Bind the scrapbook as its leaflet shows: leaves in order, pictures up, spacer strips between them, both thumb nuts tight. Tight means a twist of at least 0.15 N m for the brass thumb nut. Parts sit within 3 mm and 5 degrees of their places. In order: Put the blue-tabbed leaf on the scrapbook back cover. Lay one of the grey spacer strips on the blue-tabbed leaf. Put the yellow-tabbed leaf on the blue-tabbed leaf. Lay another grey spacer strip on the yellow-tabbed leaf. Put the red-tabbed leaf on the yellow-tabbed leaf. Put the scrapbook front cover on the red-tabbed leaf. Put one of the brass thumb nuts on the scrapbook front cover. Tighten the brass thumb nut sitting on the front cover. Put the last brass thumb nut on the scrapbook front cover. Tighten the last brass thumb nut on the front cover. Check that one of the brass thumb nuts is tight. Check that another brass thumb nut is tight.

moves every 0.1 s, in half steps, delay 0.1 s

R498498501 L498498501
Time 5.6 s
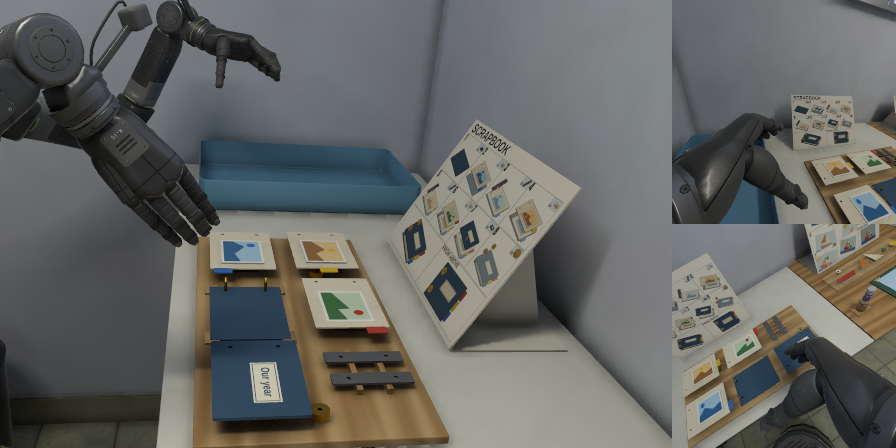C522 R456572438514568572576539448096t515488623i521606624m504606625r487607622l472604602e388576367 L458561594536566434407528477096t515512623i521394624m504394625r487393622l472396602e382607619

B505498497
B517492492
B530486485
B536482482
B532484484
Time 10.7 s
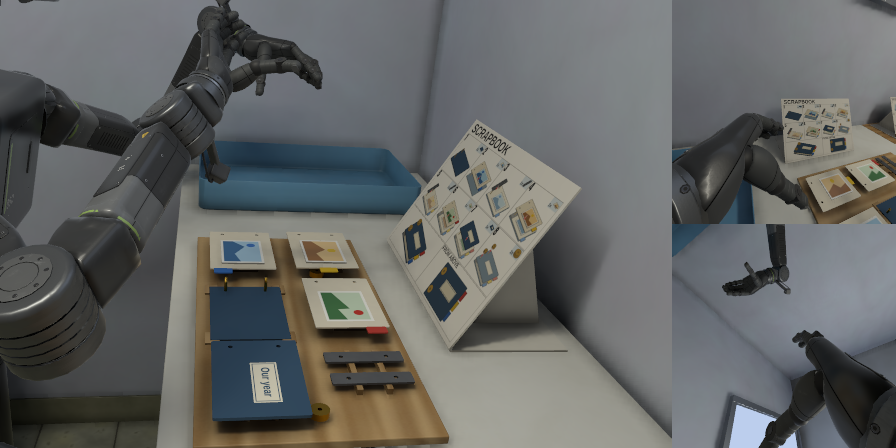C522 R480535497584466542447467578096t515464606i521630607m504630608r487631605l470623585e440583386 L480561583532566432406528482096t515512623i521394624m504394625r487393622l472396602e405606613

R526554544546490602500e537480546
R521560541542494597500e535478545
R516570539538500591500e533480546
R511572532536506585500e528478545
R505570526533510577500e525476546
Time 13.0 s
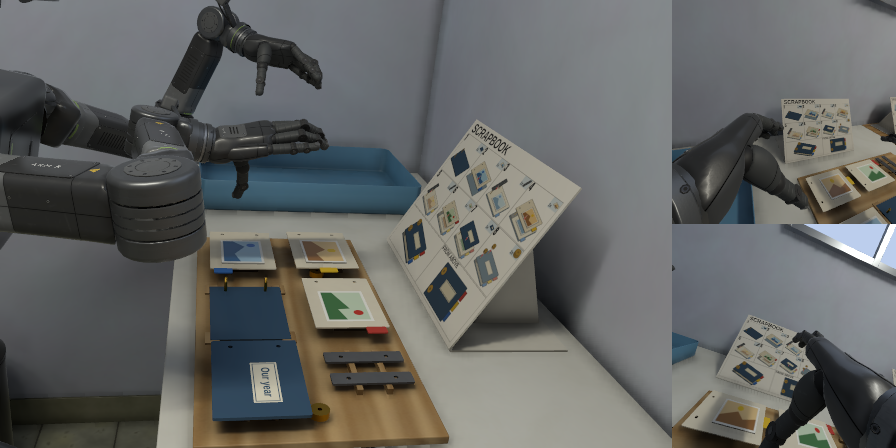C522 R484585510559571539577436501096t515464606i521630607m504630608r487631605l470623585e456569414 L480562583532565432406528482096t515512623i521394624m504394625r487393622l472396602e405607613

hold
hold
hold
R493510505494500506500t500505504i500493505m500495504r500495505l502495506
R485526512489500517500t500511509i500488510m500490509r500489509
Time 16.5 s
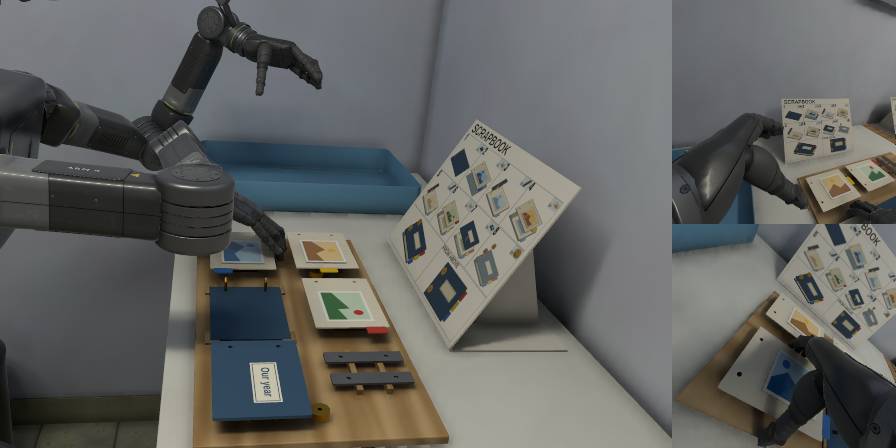C522 R466629522502600500599498516096t515476616i521617617m504618618r487618615l472611598e460578441 L480562583532565432406528482096t515512623i521394624m504394625r487393622l472396602e405606613

Ri500495503m500495503r500495503
Ri500495503m500495503r500495503
Rt500502501i500496503m500495503r500495503
Ri500496503m500496503r500495503
Rt500503502i500494503m500495503r500495502l500498501
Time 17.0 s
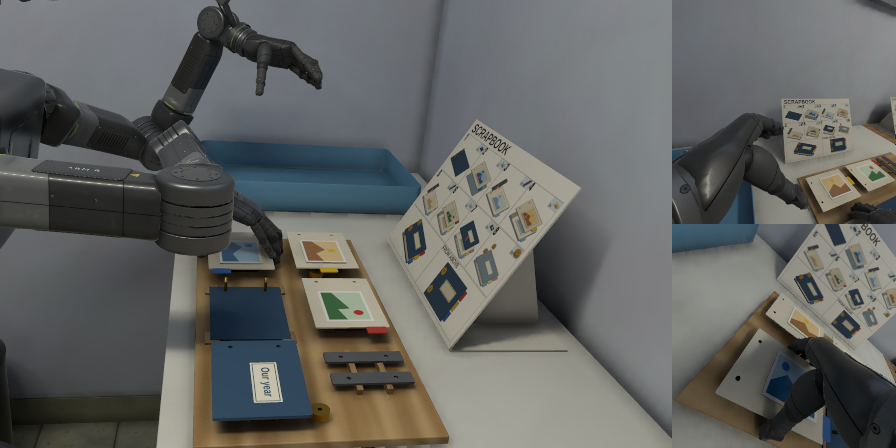C522 R467629522502600500599498516096t515482620i521611622m504610623r488610620l472602604e460578441 L480562583532565432406528482096t515512623i521394624m504394625r487393622l472396602e405606613

Rt500504503i500499500m500495502r500495501
Rt501500500m500494501r500495501l499500500
Rt500500499m500495500r500498501l500501499
Rm500495500
Rm500495500l500505497
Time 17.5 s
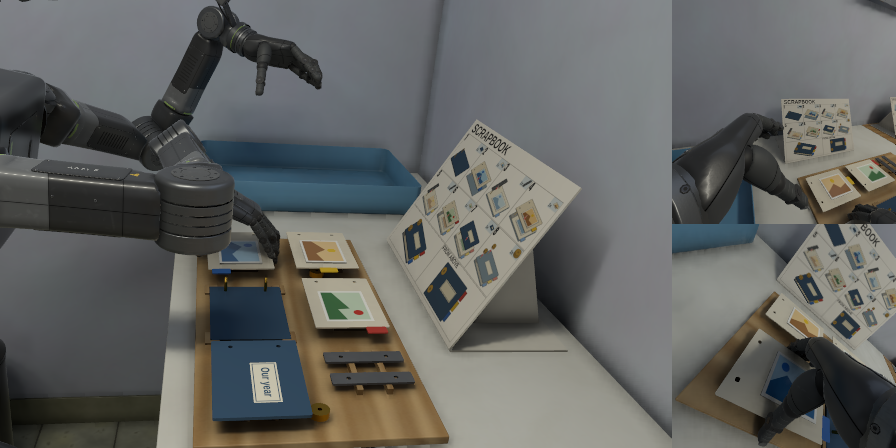C522 R466628522502600500599498516096t515477618i521611622m504602625r488607621l472601604e460578441 L480562583532565432406528482096t515512623i521394624m504394625r487393622l472396602e405606613

Rm500499500r500499500l500506497
Rt500517507i500496501m500499500r500498501
Rt500523509i500493503m500498501l500501499
Rt501526509i500492503m500496501r500496501l500498501
Rt501522507i500491503m500494501r500496501
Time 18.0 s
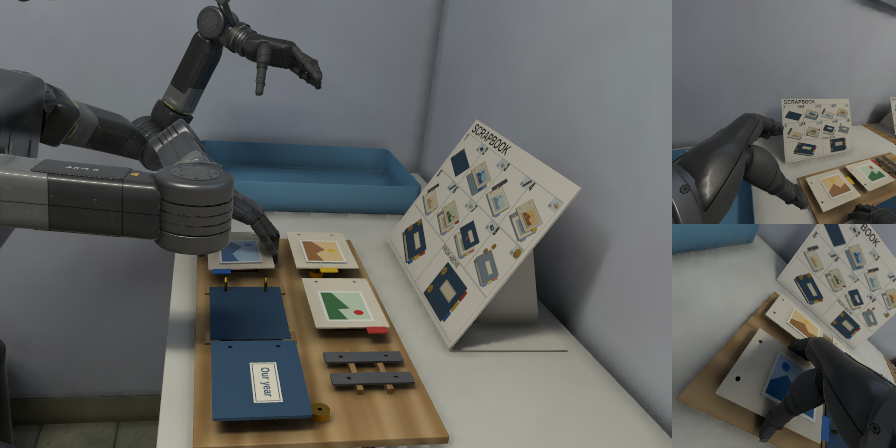C522 R466628522502600500599498516096t515483621i521611622m504602625r487608621l472606601e460578441 L480561583532565432406528482096t515512623i521394624m504394625r487393622l472396602e405606613

Ri500490503l500501499
Rt500519505
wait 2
R499500498t499515504i500494502m500497500
Rt499513504i500495502
R499496498t499512504m500498500r501497501
R499494498t500512504i500495502
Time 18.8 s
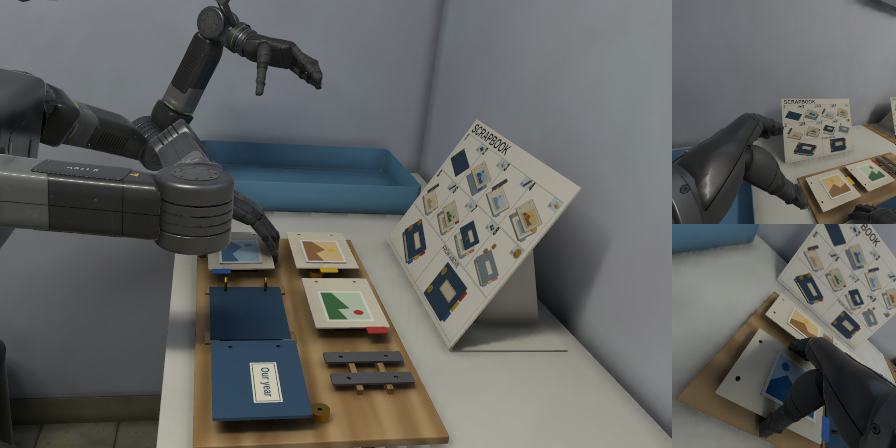C522 R466628522502600500599498516096t515483621i521610622m504601625r487607621l472607600e460578441 L480562583532565432406528482096t515512623i521394624m504394625r487393622l472396602e405606613

R499494498t500512504i500496502r500498501
R499492498t500511504
Rr500497501
Rt500510503
hold
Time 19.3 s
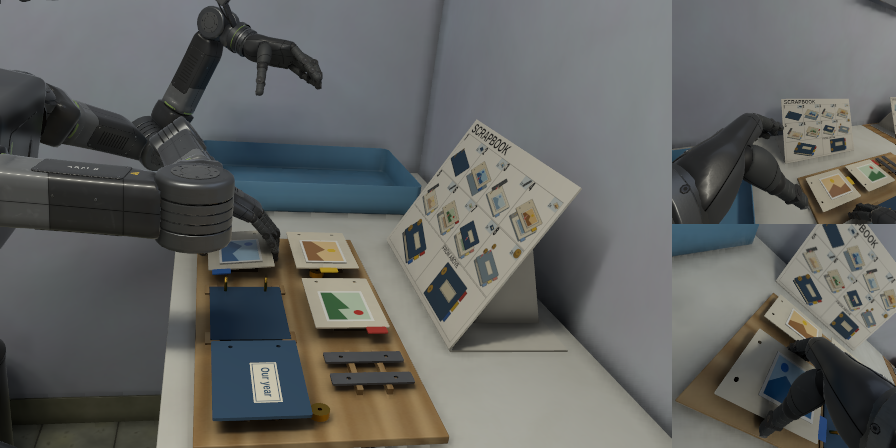C522 R466627522502600500599498516096t515485622i521611622m504602625r487607622l472607600e460578440 L480562583532565432406528482096t515512623i521394624m504394625r487393622l472396602e405606613

Ri500495501m500498500
hold
R497500499
R497504499
R499506498
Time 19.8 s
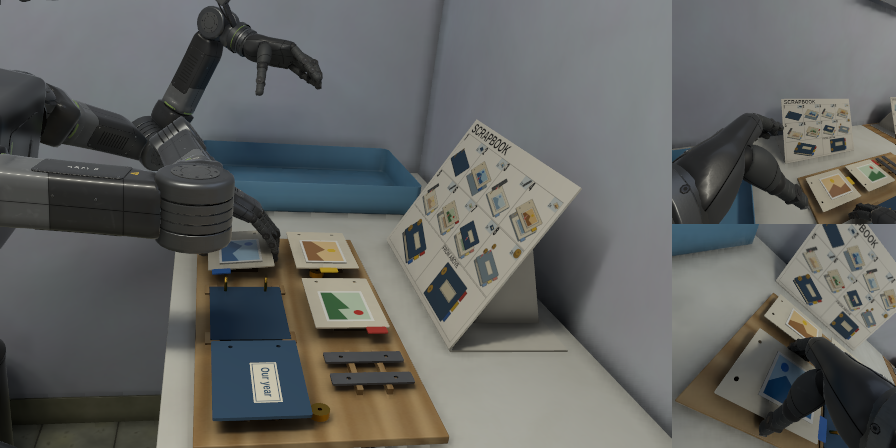C522 R466627522502600500599498516096t515485622i521609622m504601625r487607622l472607600e460578441 L480562583532565432406528482096t515512623i521394624m504394625r487393622l472396602e405606613

R499506498
hold
hold
R499498498
hold
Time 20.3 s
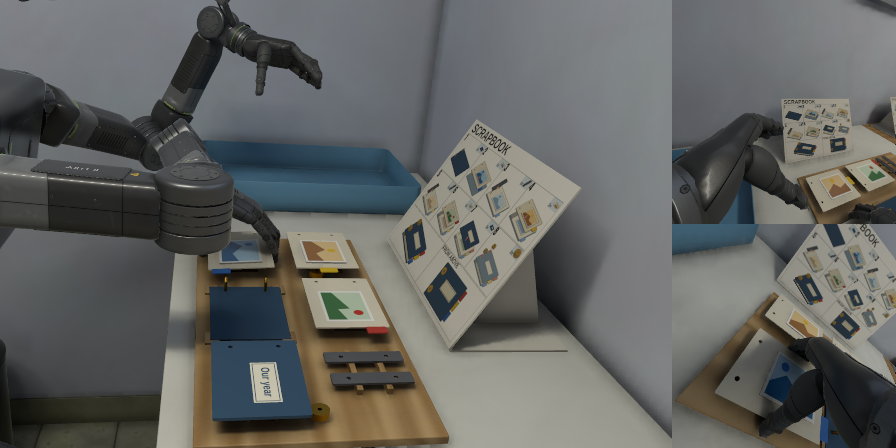C522 R467628522502600500599498516096t515484622i521609622m504601625r487607622l472607600e460578441 L480562583532565432406528482096t515512623i521394624m504394625r487393622l472396602e405606613

hold
hold
R499498498
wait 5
R499498498
hold
hold
Rt500505502i500498501m500499501r500499500
Rt500501500i500499500m500499500r500499500
Rt500499500i500501500m500501500r500501500l500501499
Rt500499499i500502499m500502500r500502499l500502499
Rt500498499i500503498m500503500r500503499l500503498
Rt500498498i500503498m500503500r500503498l500503498
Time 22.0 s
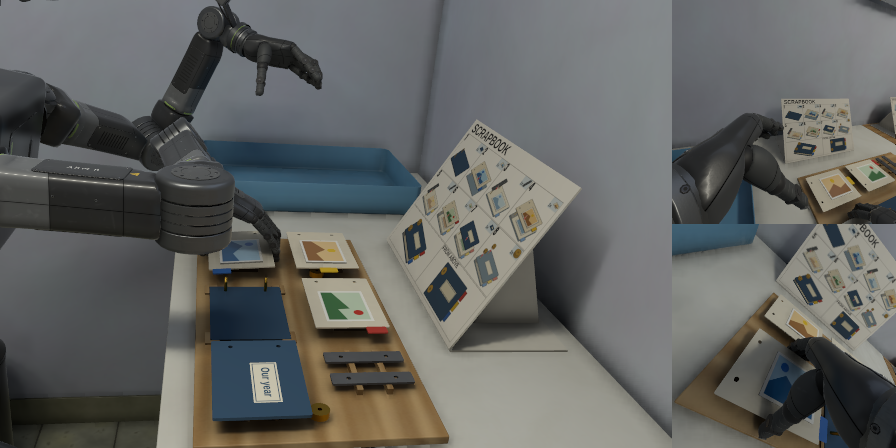C522 R467627522502600500599498516096t515482621i521611621m504603625r487609621l472609599e460578441 L480562583532565432406528482096t515512623i521394624m504394625r487393622l472396602e405606613

Rt500494496i500509494m500511495r500508495l500507495
Rt497494496i500509495m500512494r500508495l500507495
Ri500505496m500511493r500507496l500504497
Rt500498499i500501500m500506497
Ri500498502
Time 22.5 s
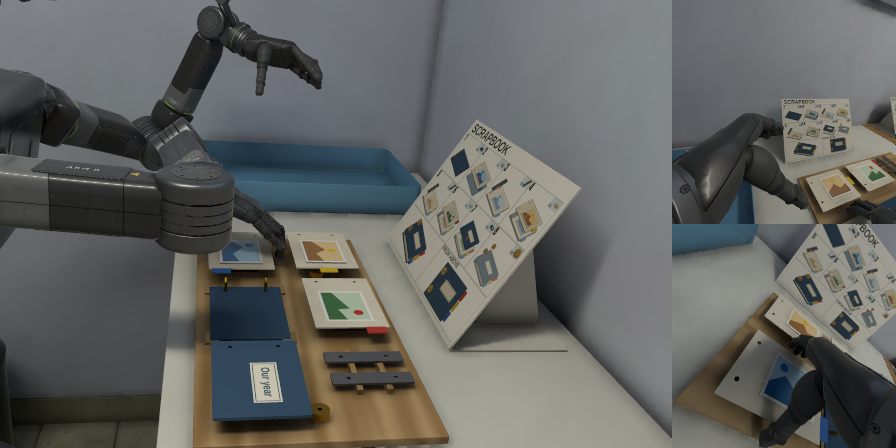C522 R467627522502600500599498516096t513476616i521620615m504617618r487618615l472616594e460578441 L480562583532565432406528482096t515512623i521394624m504394625r487393622l472396602e405606613

Rm500501500
Ri500498501
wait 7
R494502496
R492506494t500502501i500497502m500497502r500496502l500497502
R492504494t500506503i500495504m500494504r500494504l500495504
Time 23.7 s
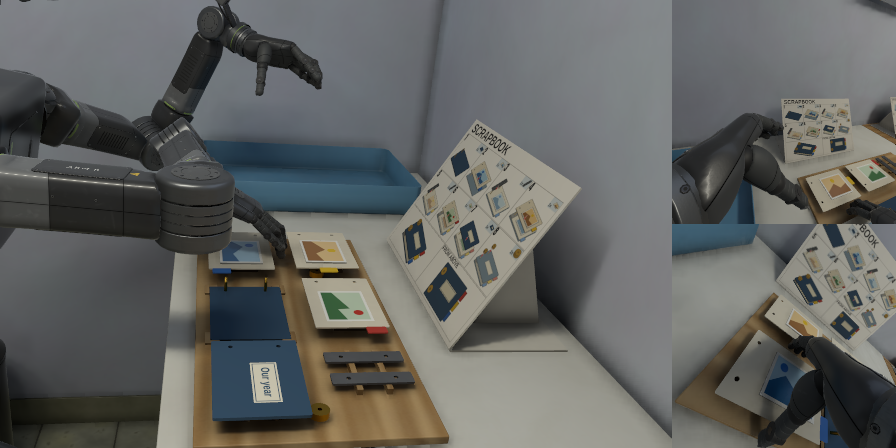C522 R466628522502600500599498516096t515476617i521617617m504618618r487618615l472615594e460578441 L480562583532565432406528482096t515512623i521394624m504394625r487393622l472396602e405606613

Ri500495503l500495504
Ri500493504m500494503r500495503l500495504
R499498498500498500500i500492504m500494503r500494503l500495504
Rm500495503r500494503l500495503
Rt500502501i500498501m500495502r500495502l500495504
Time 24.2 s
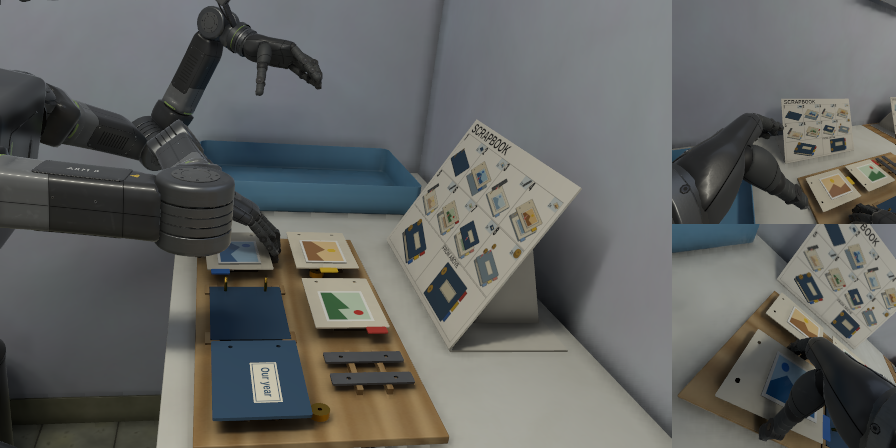C522 R466628521502600500599498517096t515481619i521610623m504609624r487609620l472607600e460579440 L480562583532565432406528482096t515512623i521394624m504394625r487393622l472396602e405606613

Rt501500500i500499500m500495501r500495501
Rm500495500r500495500
Rm500495500r500501500
Rm500495500r500502500
Rm500495500
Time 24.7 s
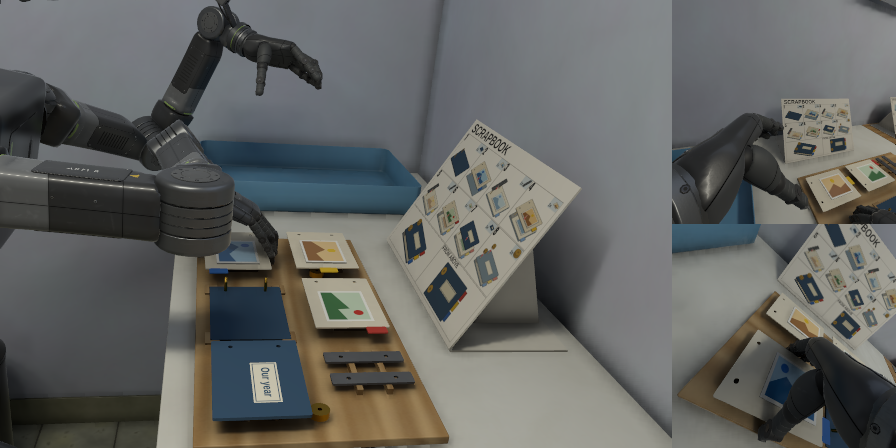C522 R466628521502600500599498517096t516480619i521609623m504601625r487606622l472603603e460579440 L480562583532565432406528482096t515512623i521394624m504394625r487393622l472396602e405606613

Rm500495500
Rt499502500m500499500l500499501
Rt499507502i500497501m500499500r500499500l500496502
Rt500512504i500494502m500498501r500498500
Rt500514504i500492502m500496500
Rt500511503m500494500r500497501
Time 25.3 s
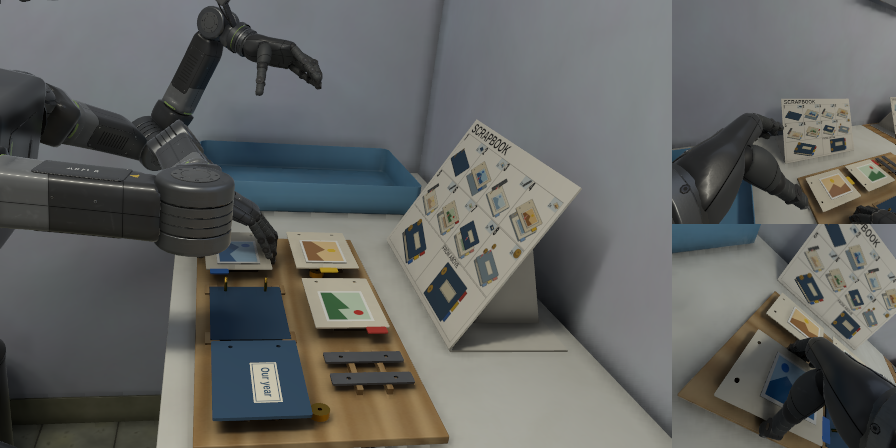C522 R466628521502600500599498517096t516485621i521608623m504600625r487606621l472599605e460579440 L480562583532565432406528482096t515512623i521394624m504394625r487393622l472396602e405606613

Ri500492503r500496501
Rt498509502i500491503m500493501
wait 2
Rt497506501i500493502m500496500
R499496498t497504501i500495502r501497501
Rt497503500m500497500r501498501
R497492499t497502500i500495502
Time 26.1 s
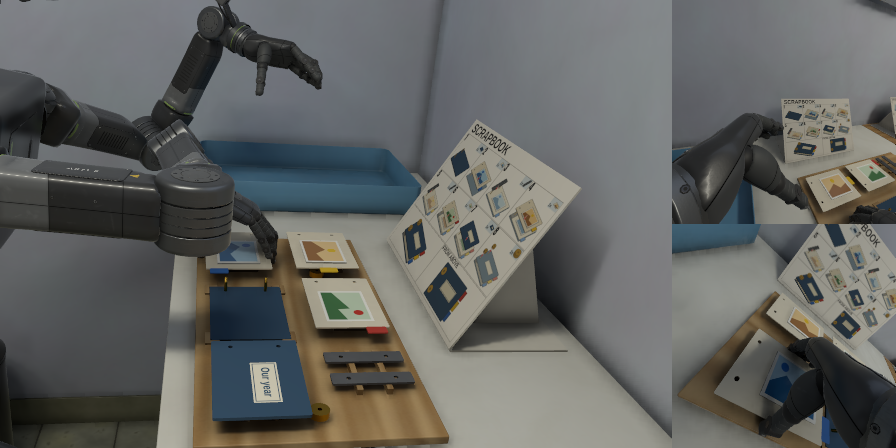C522 R466628521502600500599498517096t516484621i521608623m504600625r488605622l472599605e460579440 L480562583532565432406528482096t515512623i521394624m504394625r487393622l472396602e405606613

R497492499t498502500i500496501r500499500
R497490499
Rt500502501
hold
Rr500498501
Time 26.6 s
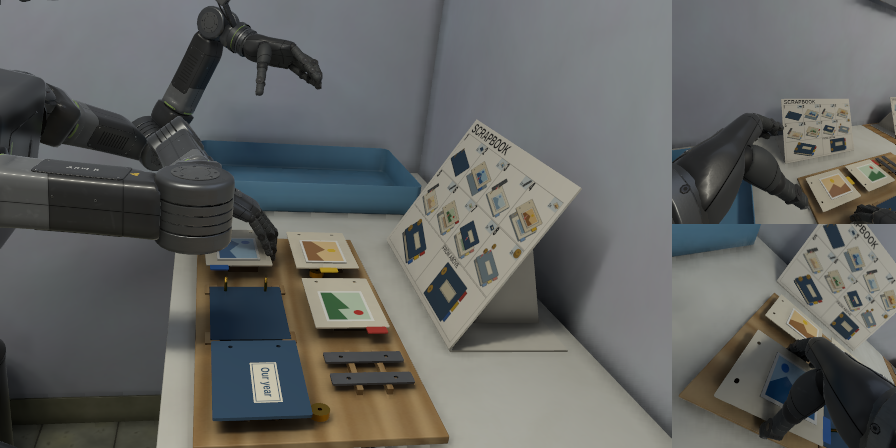C522 R466627522502600500599498517096t515483620i521607623m504599625r488605621l472599605e460578440 L480562583532565432406528482096t515512623i521394624m504394625r487393622l472396602e405606613

hold
Ri500498501r500499500
R499490498
R499478496
R502464487
R505452471497500499500r500498501
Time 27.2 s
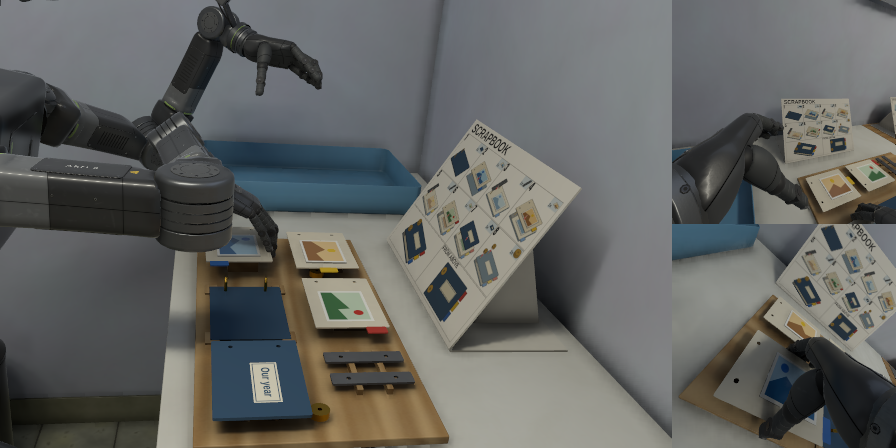C522 R466623521502600500599498517096t515483620i521608623m504599625r488605621l472599605e460576440 L480562583532565432406528482096t515512623i521394624m504394625r487393622l472396602e405606613

R509456448496500499500
R514472425496500499500e495480432
R519492409496502499500r499500500e491490414
R521498404e484496406
R520498406496500499500
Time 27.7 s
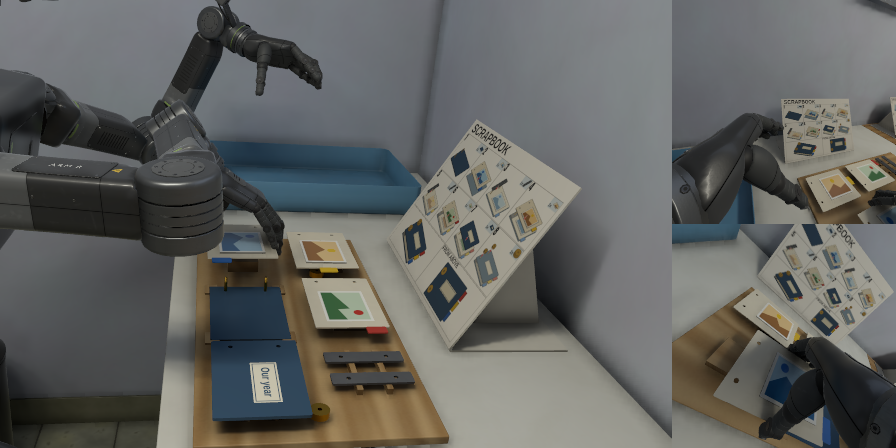C522 R470618502503600497599498516096t515483620i521608623m504599625r487605622l472599605e458572421 L480562583532565432406528482096t515512623i521394624m504394625r487393622l472396602e405607613

R518498407
R518498407496500499500
R521498408496500499500
R521500410496500499500e457500413
R519502415e453498421
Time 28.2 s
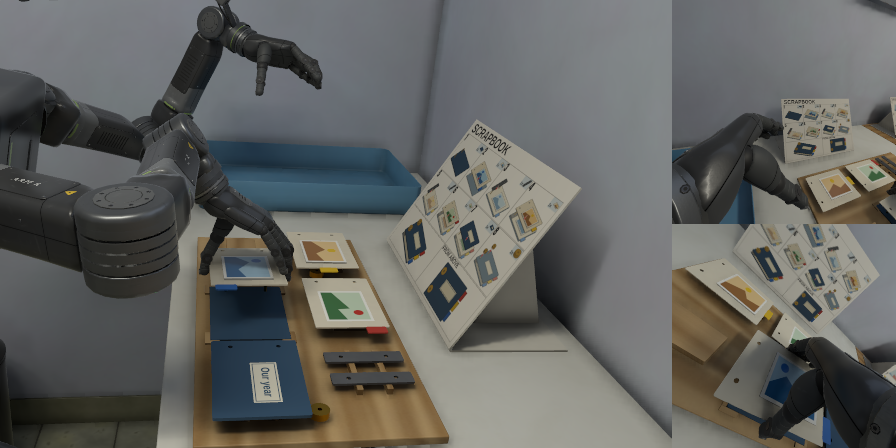C522 R475618478503600493599498516096t515483620i521608623m504599625r487606622l472599605e449573398 L480562583532565432406528482096t515512623i521394624m504394625r487393622l472396602e405607613

R512506432497500499500
R508512457
R504514480
hold
R497500499t500503501r501499500
